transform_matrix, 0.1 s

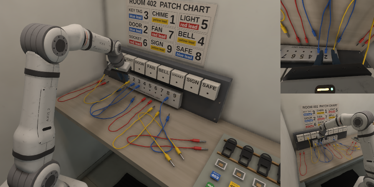R 667 -62 129, 42 -8 -90, 18 98 0, 26. Camera -184 -403 608, 81 23 -53, 29 -96 2
matrix: -0.888 0.182 0.422 0.667 0.166 0.983 -0.075 -0.062 -0.428 0.003 -0.904 0.129; gripper: 0.026

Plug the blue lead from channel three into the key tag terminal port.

matrix: -0.900 0.122 0.418 0.637 0.113 0.993 -0.047 -0.093 -0.421 0.005 -0.907 0.099
